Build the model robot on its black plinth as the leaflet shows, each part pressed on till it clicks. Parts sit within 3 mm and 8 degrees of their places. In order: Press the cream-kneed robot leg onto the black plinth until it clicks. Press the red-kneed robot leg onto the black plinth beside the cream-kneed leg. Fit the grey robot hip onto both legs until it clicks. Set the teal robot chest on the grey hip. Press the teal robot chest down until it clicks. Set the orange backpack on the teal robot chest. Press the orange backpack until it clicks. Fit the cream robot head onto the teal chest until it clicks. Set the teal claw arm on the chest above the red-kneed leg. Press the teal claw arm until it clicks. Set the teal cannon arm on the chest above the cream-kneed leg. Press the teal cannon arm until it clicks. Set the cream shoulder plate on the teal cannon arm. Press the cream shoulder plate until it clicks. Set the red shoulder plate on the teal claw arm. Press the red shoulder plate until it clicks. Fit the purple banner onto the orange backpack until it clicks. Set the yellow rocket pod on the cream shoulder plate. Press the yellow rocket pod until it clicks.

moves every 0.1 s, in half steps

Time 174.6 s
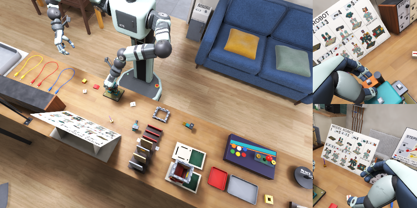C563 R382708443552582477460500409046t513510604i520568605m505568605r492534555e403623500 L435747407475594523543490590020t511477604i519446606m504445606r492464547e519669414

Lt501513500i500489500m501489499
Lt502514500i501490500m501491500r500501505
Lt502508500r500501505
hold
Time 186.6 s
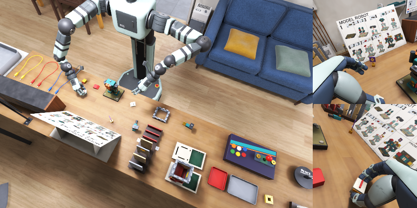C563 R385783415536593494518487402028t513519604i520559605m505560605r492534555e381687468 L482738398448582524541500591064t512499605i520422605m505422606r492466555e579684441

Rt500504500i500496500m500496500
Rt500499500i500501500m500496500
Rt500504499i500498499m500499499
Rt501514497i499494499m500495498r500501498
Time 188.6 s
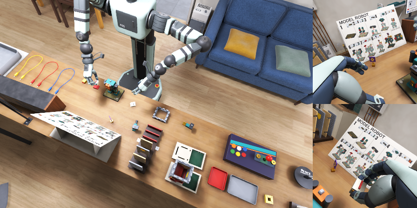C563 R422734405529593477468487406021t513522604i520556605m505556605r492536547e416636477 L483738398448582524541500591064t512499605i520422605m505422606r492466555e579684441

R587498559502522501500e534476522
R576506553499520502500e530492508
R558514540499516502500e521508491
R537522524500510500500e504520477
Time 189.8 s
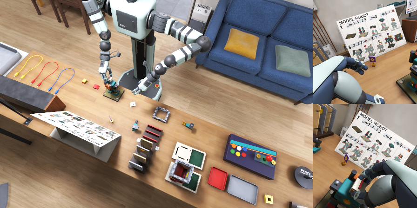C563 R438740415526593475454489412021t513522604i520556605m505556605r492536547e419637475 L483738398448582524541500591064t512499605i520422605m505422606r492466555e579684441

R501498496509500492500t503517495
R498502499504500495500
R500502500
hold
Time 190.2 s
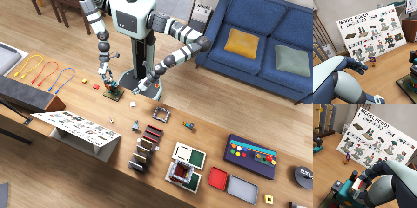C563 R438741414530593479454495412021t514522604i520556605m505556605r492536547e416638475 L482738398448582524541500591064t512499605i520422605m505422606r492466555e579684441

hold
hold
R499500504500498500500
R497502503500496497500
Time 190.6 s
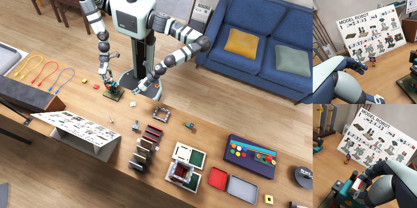C563 R438741414530593479455495411021t514522604i520556605m505556605r492536547e416638475 L483738398448582524541500591064t512499605i520422605m505422606r492466555e579684441

R496504502498494496500
R497506503
R497508503498498499500
R500508503
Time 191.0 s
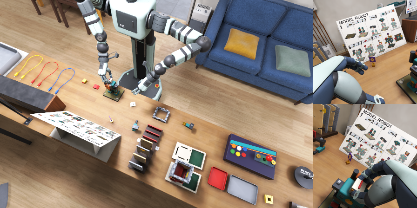C563 R438742414532592479457495410021t514522604i520556605m505556605r492536547e413639474 L482738398448582524541500591064t512499605i520422605m505422606r492466555e579684441

R500508503
R500508503
R500508503
Rt501518494i498491497
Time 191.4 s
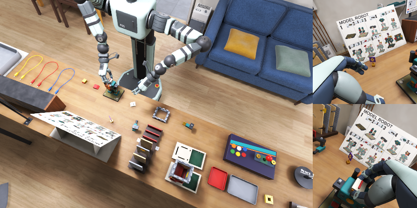C563 R438744414532592478457494410021t514522604i520556605m505556604r492536547e413640473 L483738398448582524541500591064t512499605i520422605m505422606r492466555e579684441

Rt502521493i498489496m499492497
Rt502523492i498488496m499491497
Rt502524491m499490497
R499506504t503528489i499486496m500489496
R498512506501498498500t503532486i499484494m500487495
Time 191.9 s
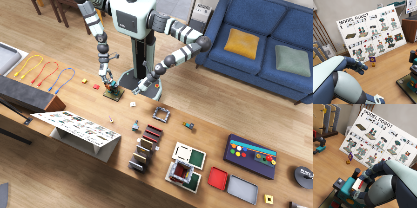C563 R438744414532592479457494410021t514522604i519555605m505555604r492536547e413640473 L483738398448582524541500591064t512499605i520422605m505422606r492466555e579684441

R498516506501496498500t503533485i498483494m499486494
R498520509503496500500
R498524509503496500500
hold
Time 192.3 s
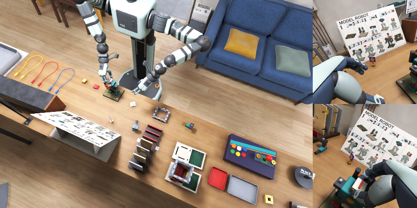C563 R438744414534592479460493409020t514523604i519555605m505555604r492536547e411641473 L483738398448582523541500591064t512499605i520422605m505422606r492466555e579684441

R498524509504500501500
hold
hold
R498514506
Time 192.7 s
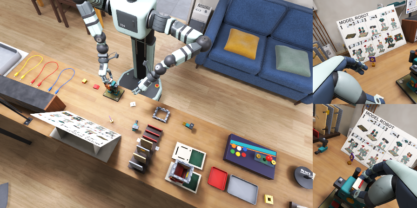C563 R438744414533592479460493409020t514523604i519556605m505555604r492536547e411641473 L483738398448582523541500591064t512499605i520422605m505422606r492466555e579684441

R499506504
R499498502
R500490500
hold
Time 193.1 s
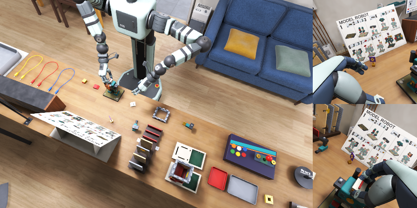C563 R438744414533592480460495408020t514523604i519555605m505555604r492536547e412640474 L482738397448582524541500591064t512499605i520422605m505422606r492466555e579684441

hold
R499492502
hold
R499498504
hold
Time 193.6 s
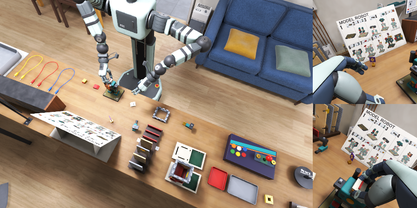C563 R438744414533592480460495409020t513523604i519555605m504555604r492536547e412640474 L482738398448582524541500591064t512499605i520422605m505422606r492466555e579684441

hold
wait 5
Rt505531486i499484495 L502500501500498500500t501502500
R499496502t502516495i500492498m500493498 L515502495498492499500t501499500i500504500m500503500
R497492500t499500500i499500500m500499500 L533506486498484496500t500495500i500505500m500505500
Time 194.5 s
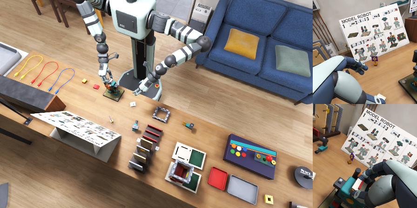C563 R438744414533592481460495409021t513522604i519556605m505555605r492536547e412640474 L485738396447582521537500593062t513499605i520424605m505424606r492466555e580685442

Rt500499500i499501500m500501500 L551512478498474496500t500491500i500505500
L566516470498466496500t500496500i500505500m500505500
R500496503t500501500i500501500m500502500 L571516466498462493500t500498500m500504500
R499494504t500500499i500502500m500502500 L571516466499462492500t500498500
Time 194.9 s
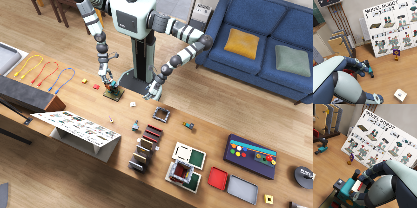C563 R438743414533592480460495409025t513519605i518557605m504557605r492536547e412640474 L497742390447584509516500599051t513493605i520430605m505429606r492466555e584689449

R492478509t500496499i500505500m500505500r500500501 L570516465499462492500
R483460517t500493499i501507500m500507500r500499504 L570516465499462492500
R461450530500500497500t500495500i501505500r500499504 L570516468499464492500i500503500m500503500
R439448540500500494500t500498501m501502501r500499505 L570516468499464492500t500490499i500507500m500506499r500500498
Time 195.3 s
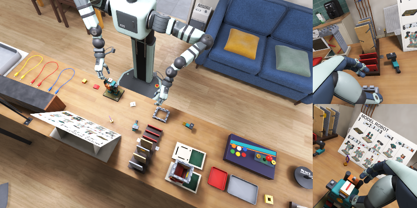C563 R432734418534592480459495409037t513514604i519563605m505564605r492535551e407634481 L516746380452587493485500599047t513491605i520432605m505432606r492466555e586691453

R417466547498500490500r500499504 L568516467501462493500t500499500i500499500m500500499r500501500
R404488549498500487500r500499504 L570516465501462493500i500497500r500500501
R403500548498500487500t500501500 L568516464501462493500t500504500r500500501
R403500548498500487500 L568518464504462493500i500499500
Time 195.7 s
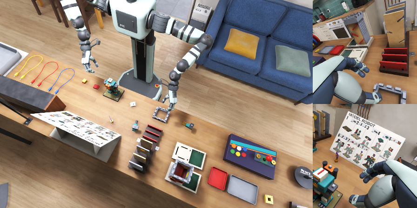C563 R415731427541589479459497409037t512514605i519564605m505563606r492534555e384634497 L529750372459590482460500592046t513490605i520431605m505431605r492466556e586691452

R403500548499500489500 L571516464502462494500
R404502549498500490500 L573516465502464494500
R404508549496500489500 L571516466504464493500
R407518546496500489500 L570516465504462493500
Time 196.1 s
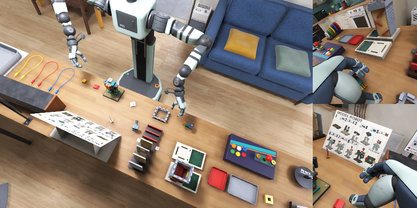C563 R391733438549584477459499409036t513515605i519564605m505563606r492534555e366642518 L547754363471592474434500575047t513490605i520431605m505431605r492466556e584689448

R425524535498500490500 L570516462504462495500
R449526525 L570516462505462494500
R475516513 L571516461505462494500
R495506506500500500500 L570516462504464495500
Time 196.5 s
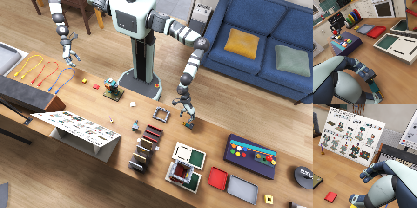C563 R382737443552582477459500409036t513515605i519564605m505563606r492534555e360649527 L561758355480594471417500556047t513490605i520431605m505431605r492466556e577685438

L560514470504470495500
L548510478503474497500
L534506485501480498500e472506471
L525502490501488498500e480508480
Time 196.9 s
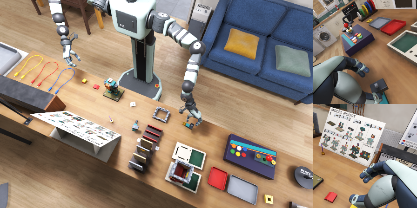C563 R382737443552582476459500409036t513515605i519564605m505563606r492534555e359650527 L573761349488595471407500537047t513490605i520431605m505431605r492466556e570684431

L514502496501494498500
R500498503 L503498500
hold
hold
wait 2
